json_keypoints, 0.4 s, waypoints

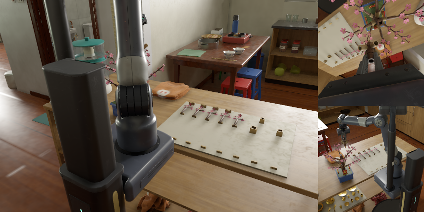R 491 274 1195, 26 -4 -96, 17 99 0, 19. Base. Camera -543 -474 1449, 76 48 -44, 52 -85 -3
{"arm": {"points": [459.7, 279.5, 1310.8, 487.5, 255.3, 1194.9, 494.0, 293.6, 1195.0]}, "base": [0.0, 0.0, 0.000]}

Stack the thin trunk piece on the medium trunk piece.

{"arm": {"points": [434.1, 350.9, 1306.5, 463.7, 336.2, 1190.7, 467.4, 356.3, 1190.9]}, "base": [0.1, 0.1, 0.000]}
